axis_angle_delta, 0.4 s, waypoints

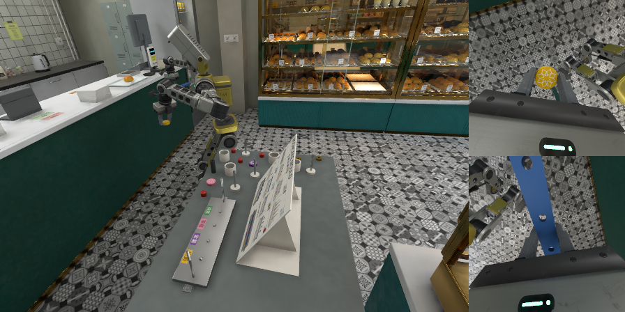R 287 -345 1044, 0 0 -100, 78 -62 0, 35. L 289 340 1047, 22 -27 -94, -78 -62 0, 43. Base. Camera 71 1579 1529, -10 -85 -52, -99 15 -6

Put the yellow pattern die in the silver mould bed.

right position: -0.1 0.0 0.1; rotation: -0.54 -0.84 -0.06 0.1; gripper: 2.1
left position: 0.0 0.0 0.0; rotation: 0.33 0.94 0.01 0.3; gripper: 2.9
base: 11.9 1.5 14.5
